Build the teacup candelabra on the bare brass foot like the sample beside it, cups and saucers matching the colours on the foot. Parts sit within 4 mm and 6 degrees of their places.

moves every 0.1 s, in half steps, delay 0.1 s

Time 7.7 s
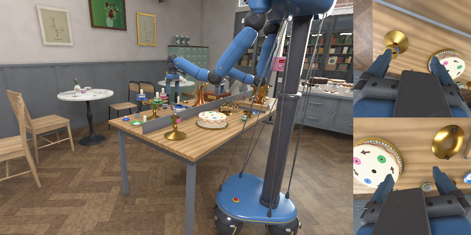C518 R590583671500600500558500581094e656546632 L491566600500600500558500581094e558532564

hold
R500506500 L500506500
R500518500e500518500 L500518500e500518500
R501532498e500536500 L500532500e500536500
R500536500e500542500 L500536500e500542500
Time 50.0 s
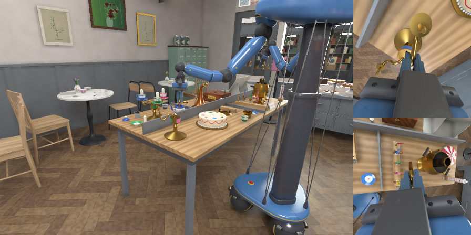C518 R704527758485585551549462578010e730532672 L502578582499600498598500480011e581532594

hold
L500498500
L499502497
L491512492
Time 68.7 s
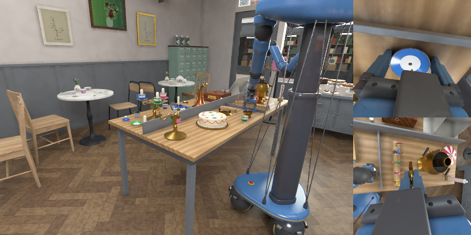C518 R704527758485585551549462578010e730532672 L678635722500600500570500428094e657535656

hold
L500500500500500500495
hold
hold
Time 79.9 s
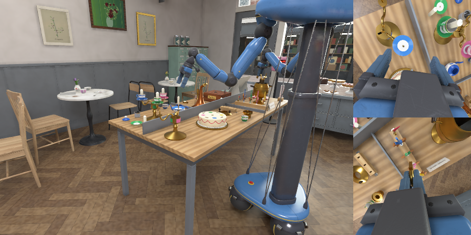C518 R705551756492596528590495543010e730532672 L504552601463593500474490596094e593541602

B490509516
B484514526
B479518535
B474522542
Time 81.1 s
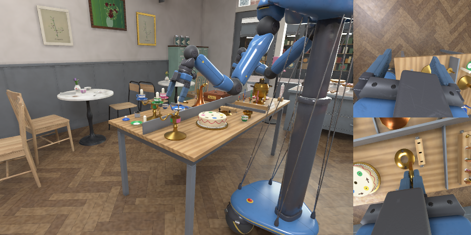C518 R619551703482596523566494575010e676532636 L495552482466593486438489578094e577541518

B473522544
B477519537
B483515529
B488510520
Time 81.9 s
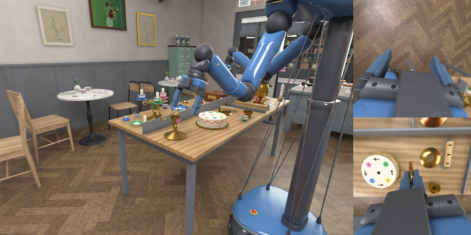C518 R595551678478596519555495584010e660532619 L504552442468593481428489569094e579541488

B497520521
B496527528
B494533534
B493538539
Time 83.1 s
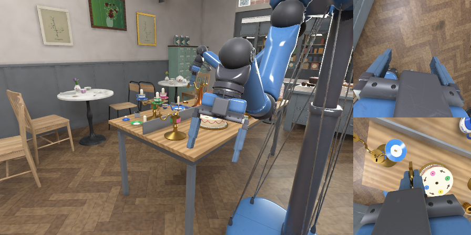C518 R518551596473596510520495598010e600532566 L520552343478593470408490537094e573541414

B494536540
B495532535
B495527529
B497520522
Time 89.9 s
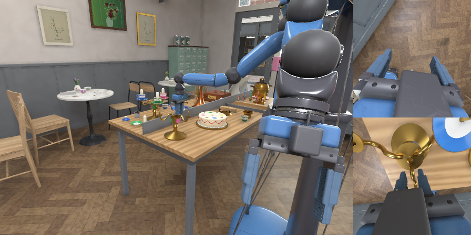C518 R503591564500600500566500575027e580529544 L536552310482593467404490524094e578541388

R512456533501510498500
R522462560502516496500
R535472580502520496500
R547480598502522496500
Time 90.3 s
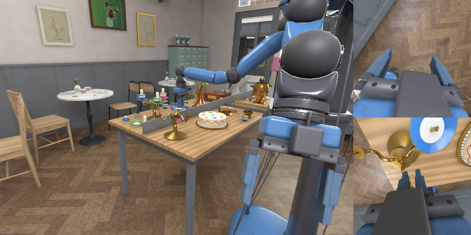C518 R507582576502600501574498567017e582529549 L536552310482593467404490524094e578541388

R559486608502524496500
R569492608502522496500
R573498603503520497500
R580502599503520497500
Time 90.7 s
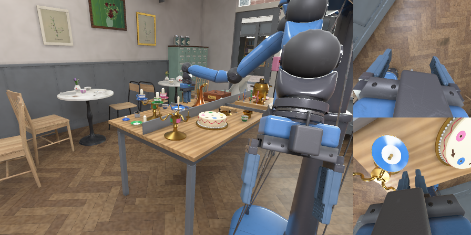C518 R521581600504600502584495554017e588530559 L536552310482593467404490524094e578541388

R584504594502518496500
R588508590502518496500
R594512586502518496500
R598514581501518498500
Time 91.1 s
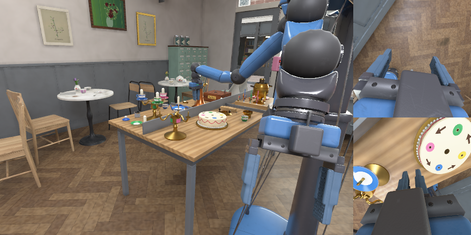C518 R541582620507600502591493541017e597533567 L536552310482593467404490524094e578541388

R600514575501516498500
R604518568501516498500
R607520565503518499500
R610520558503518497500
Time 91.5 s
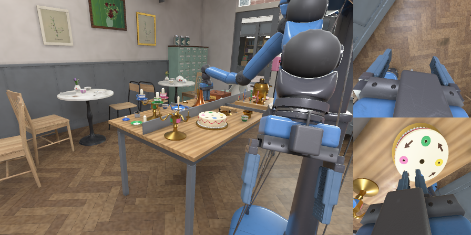C518 R563586636508600502595492529017e608536572 L536552310482593467404490524094e578541388

R613520552502516496500
R615524547501518498500
R617526541501518498500
R620526534501518498500
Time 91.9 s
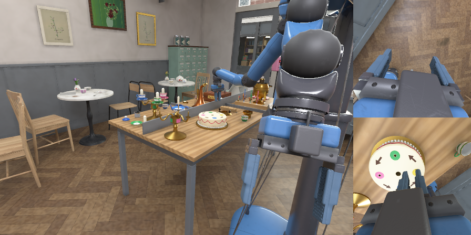C518 R588591647509600501598491516017e619538575 L536552310482593467404490524094e578541388

R621528528501518498500
R620532521501520498500
R619534516501520498500
R618538509501520498500
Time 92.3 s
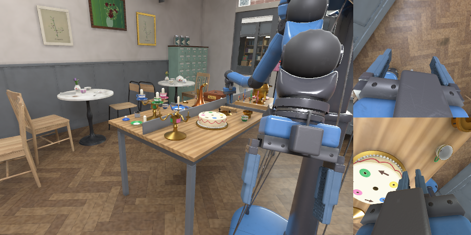C518 R615598652510599500599490501017e630541575 L536552310482593467404490524094e578541388

R611538506501522498500
R591536502501520498500
R568536499501516498500
R543544497501510498500
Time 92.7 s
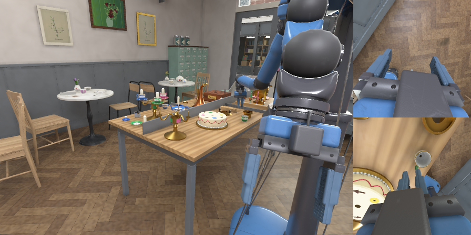C518 R635607653511599498599489487017e637542574 L536552310482593467404489524094e578541388

R524552499
R511552500501502498500
R502542501
R498524499
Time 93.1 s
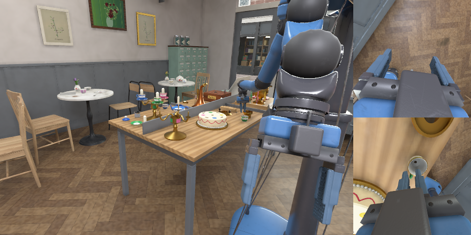C518 R638618652512599498598488484017e638541576 L536552310482593467404490524094e578541388

hold
R500500500
hold
R500500500
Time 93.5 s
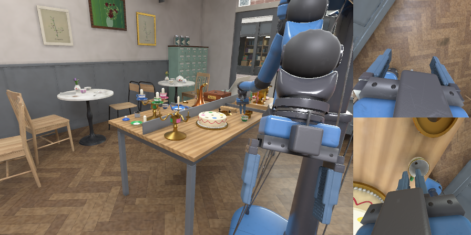C518 R638619652512599498598488485017e638541576 L536552310482593467404490524094e578541388

R497510501500502500500
R496520500500504500500
R497528503500504500500
R499532502500504500500
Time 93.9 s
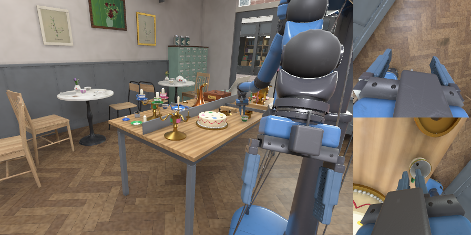C518 R638623653512599498598488482017e638540578 L536552310482593467404490524094e578541388

R502530501
R503526499
R503516499
hold
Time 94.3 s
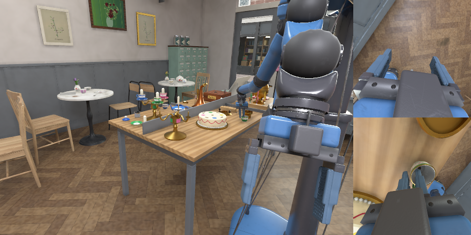C518 R638628652512599498598488481017e637538581 L536552310482593467404490524094e578541388

hold
R500498500500500500489
hold
hold
hold
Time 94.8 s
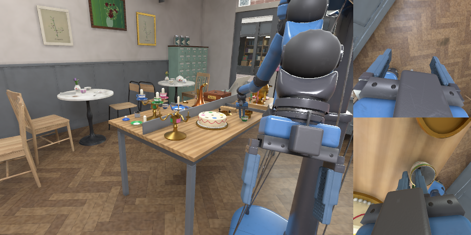C518 R638628653512599498598488481008e637538581 L536552310482593467404490524094e578541388

hold
hold
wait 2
R500482500 L487502516503494503500
R500466500 L471506538503488508500
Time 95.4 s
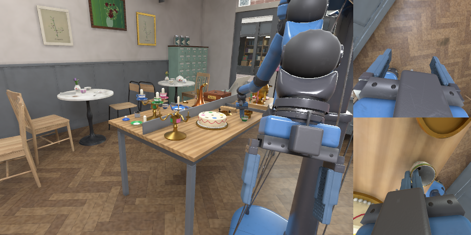C518 R638628653512599498598488481007e637538580 L535552310482593467403489524094e578542388

R500462500 L453510560506482511500
R500462500 L438514580511476515500
R498450499 L432514597514472519500
R495438496 L435514607513468521500
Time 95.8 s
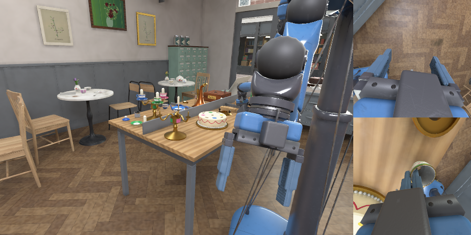C518 R638619653512599498598488481007e638541576 L524555325477593470403479507094e576545397

R488436488503496499500 L442514610516466520500
R475442476506490496500 L448514613517468520500
R456448460507482494500 L455512616520468519500
R438452445509474493500 L462510621523466518500
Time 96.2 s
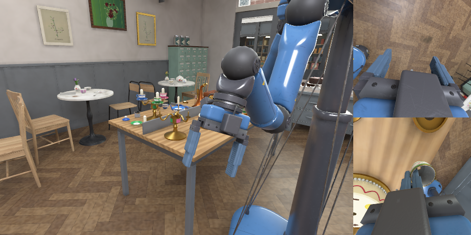C518 R634605649513599502598487486007e636546567 L511557349470592474408465480094e578550410

R425450436511466494500 L472510623523466518500
R417448430510460498500 L480508624523466516500
R414446426509456499500 L490506626526464515500
R412448426508454501500 L497504625528464516500
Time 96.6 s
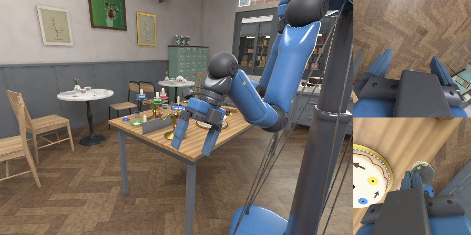C518 R617594635514598514598484511007e634552550 L505559376465591480423460451094e584553420

R410450427508450501500 L505502620529466514500
R408452426507446503500 L513500608526468511500
R407452423507444505500 L512500579520476509500
R405454422507442505500 L509500551516484504500
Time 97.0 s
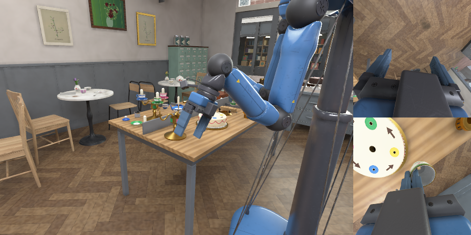C518 R598583618505597524587484546007e635554539 L507560401460591488442464427094e593554427

R403456422507442505500 L504500526508492501500
R401458421506442507500
R399458420505442509500
R399460420505444509500
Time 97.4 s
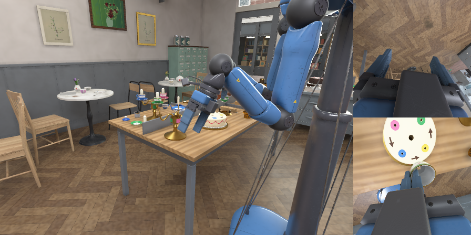C518 R578573601490595528561483578007e634554535 L508560406459591490447467422094e594554427

R399462420505448509500
R400462418502450510500
R400462418502454510500
R398464417502458512500
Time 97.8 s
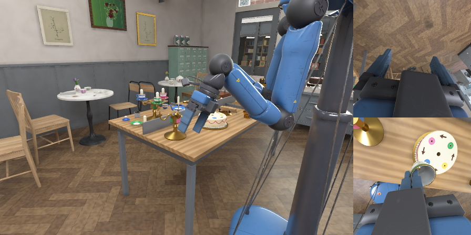C518 R557565583474593525529483594007e629553535 L508560406459591490446467422094e594554427

R398464417499464513500
R400462418497470512500
R405462422495476511500
R414464431495482511500
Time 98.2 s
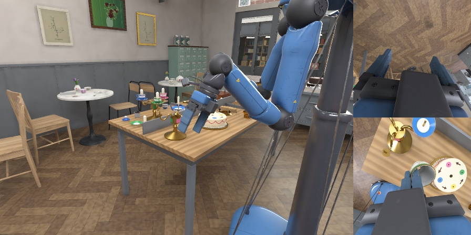C518 R536556565461591516506485599007e617551536 L508560406459591490446467422094e594554427

R434472446495488507500
R457482464496492505500
R479490482
hold
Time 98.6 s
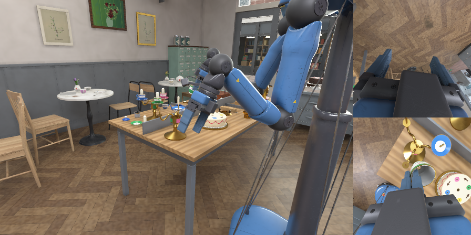C518 R523551555456589510498488599007e610548535 L507560406459591490446467422094e594554427

R500498500
hold
hold
B500501498
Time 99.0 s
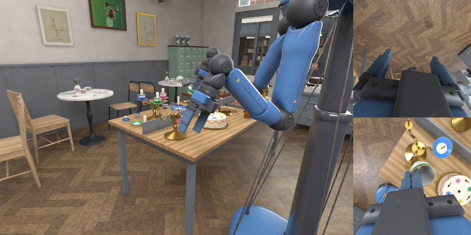C518 R523551555456589510498488599007e610548535 L508560406459591490446467422094e594554427

B501505496
B502509493
B502513490
B502517487
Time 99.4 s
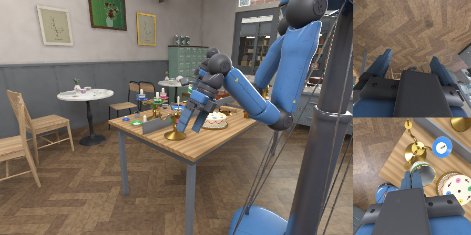C518 R523551555456589511500488599007e610548533 L505560406459591491445467423094e591554425

B503521485
B504524482
B505527479
B506530476
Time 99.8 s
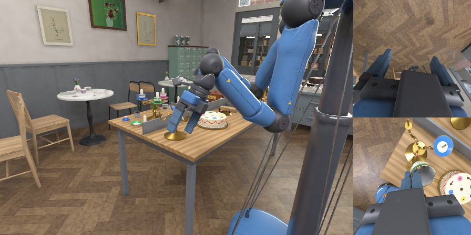C518 R522551552457589513505488599007e607548526 L497560404458591493441467426094e583554419

B506534473
B506537471
B507540469
B508543467
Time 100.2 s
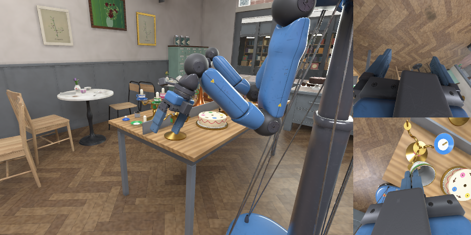C518 R521551549458589516513488598007e603548515 L483560404458591496435467431094e570554411

B509546464
B509549462
B509551460
B510553458
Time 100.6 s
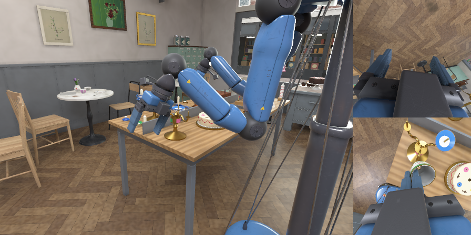C518 R519551544460589521524488596007e596548501 L465560404458591501428467439094e551554401

B511556457
B511558455
B511560453
B512561452
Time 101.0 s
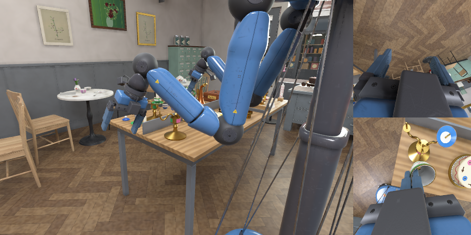C518 R515551539463589526537488592007e586548485 L443560408458591507420467449094e528554393

B513562452
B513563451
B513565449
B513566448
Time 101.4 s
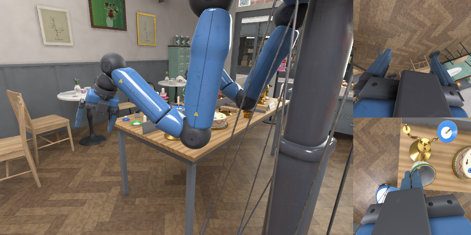C518 R510551534468589532550488586007e572548470 L419560415460591513414467462094e500554388

B513566448
B513567448
B513568448
B513568447
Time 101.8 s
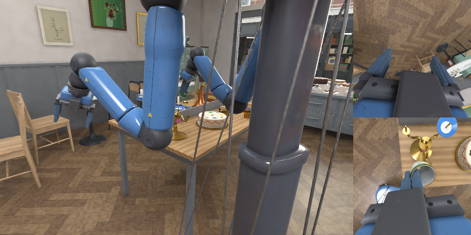C518 R504551529473589536563488577007e555548457 L396560426463591519409467476094e471554387

B513567447
B513566448
B513566449
B513566449
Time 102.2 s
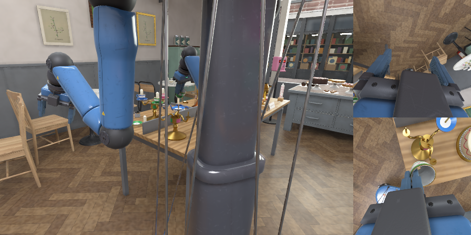C518 R498551526479589540575488565007e537548446 L374560442466591525406468491094e442554390

B513565449
B513563451
B512562452
B512560453
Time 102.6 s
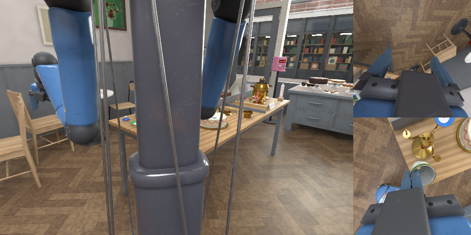C518 R491551523486589543584488553007e517548438 L356560459470591530406468505094e416554398

B511558454
B511556456
B510555457
B510553459
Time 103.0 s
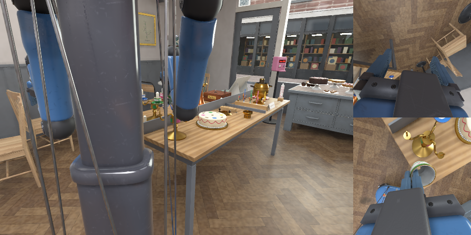C518 R485551522492589544590488541007e500548434 L342560478475591534407467518094e393554408

B509550461
B509547463
B508545465
B507542467
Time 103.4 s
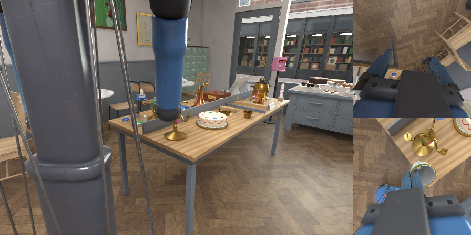C518 R479551522497589545595488530007e484548433 L332560495479591536410468529094e375554419

B507538470
B506535473
B506533475
B505530477
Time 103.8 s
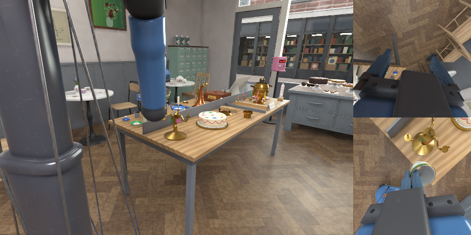C518 R475551522501589545597488521007e472548433 L326560508482591538413468537094e363554429

B504526480
B503522483
B503518486
B503514488
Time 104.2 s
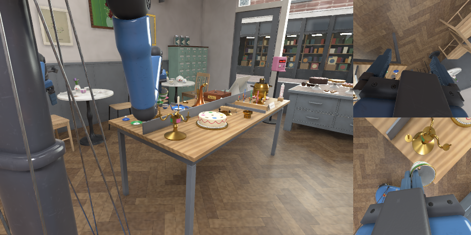C518 R472551523504589545598488516007e465548434 L323560517485591539415468542094e356554435

B502511491
B501508494
hold
B500502498
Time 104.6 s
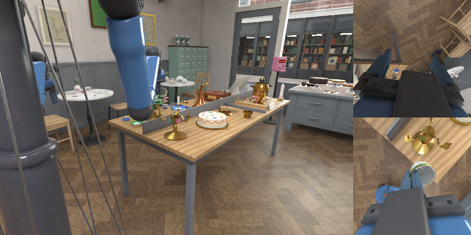C518 R472551523505589545598488513007e463548434 L322560521486591539417467544094e353554438

B501506493
B502513486
B503519480
B504525474
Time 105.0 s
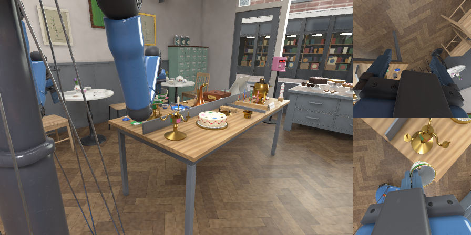C518 R473551522506589545599488510007e459548434 L323559524486591540418467547094e350554442

B506530468
B507536462
B508541456
B509545451
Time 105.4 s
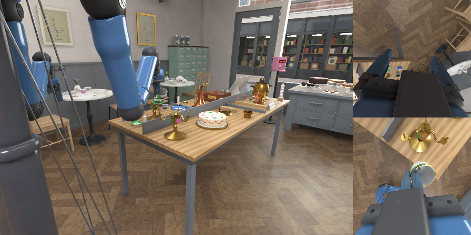C518 R472551521511589544599488500007e449548434 L323560539491591541423467555094e342554454

B510548446
B511552442
B512556439
B512559436
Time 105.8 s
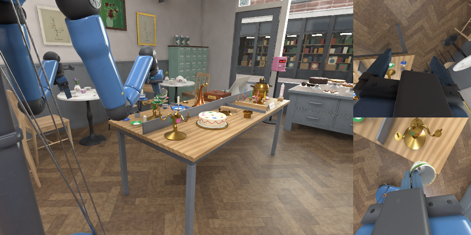C518 R472551518518589542598488483007e435548437 L329560561498591542434467567094e333554476

B513561433
B514562431
B514564430
B514564429
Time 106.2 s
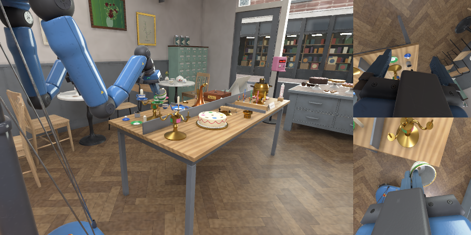C518 R471551515526589537592488463007e418548443 L340560587507591542449467579094e326554503

B514565429
B514564430
B514563431
B514561433
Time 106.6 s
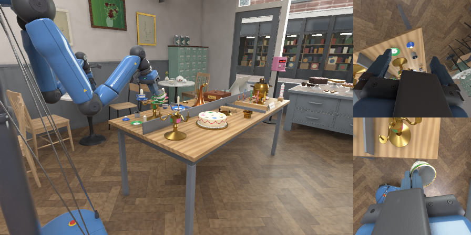C518 R470551512534589530582488444007e403548454 L357560611516591539467467589094e326554531

B513559435
B512556437
B511553441
B510549446
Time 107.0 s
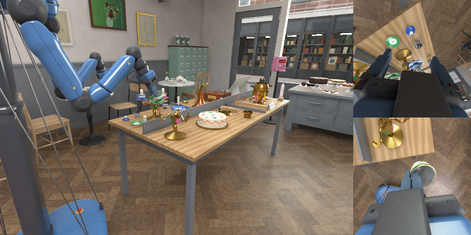C518 R469551510539589523570488429007e392548465 L378560629523591535485468593094e331554556

B509545451
B507541455
B506536460
B505531467
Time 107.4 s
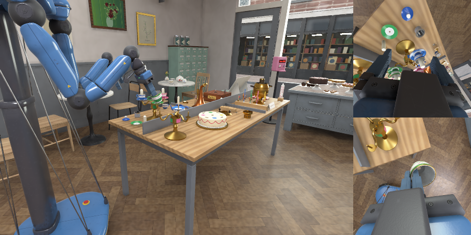C518 R468551508542589517559488420007e385548475 L395560639528591531499468595094e337554573

B505525473
B504519479
B502513485
B501507492
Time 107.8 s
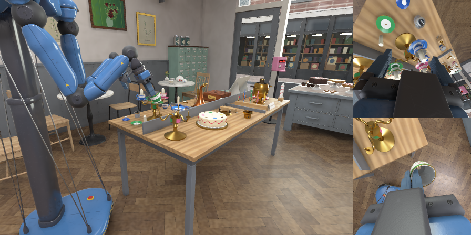C518 R467551508543589514552488416007e382548480 L404560644530591529507468594094e341554581

hold
hold
hold
hold
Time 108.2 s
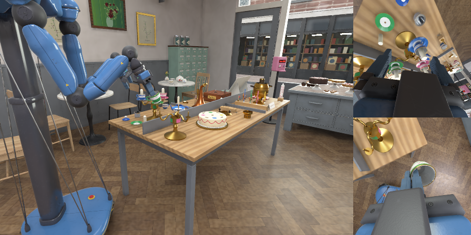C518 R467551507543589514551488415007e382548480 L405560644531591529507467594094e342554582

hold
hold
L500518489496500505500
L498538473490498509500
